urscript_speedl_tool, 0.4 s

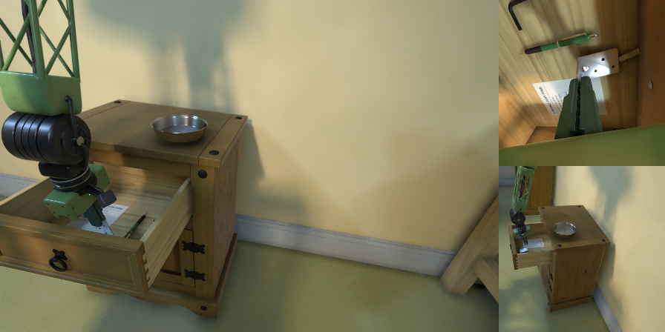R -316 418 431, 3 98 20, -16 20 -97, 1. Base. Camera 944, 4 48 88, 100 -8 0

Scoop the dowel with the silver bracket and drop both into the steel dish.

speedl(in_tool([-0.037, 0.024, -0.001, -0.04, 0.01, 0.00]), a=5)
rq_move(255)
set_base([0.000, 0.000, 0.000])
